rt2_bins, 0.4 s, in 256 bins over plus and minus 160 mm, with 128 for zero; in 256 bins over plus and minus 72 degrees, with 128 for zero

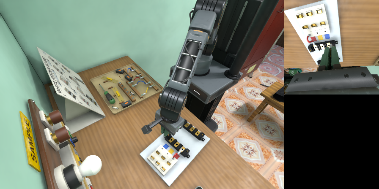R 517 231 924, 0 -1 -100, 11 -99 1, 5. Base. Camera 796 447 1484, -41 -56 -72, -81 58 0

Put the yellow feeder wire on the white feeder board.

0 138 160 108 128 128 128 243 128 128 128
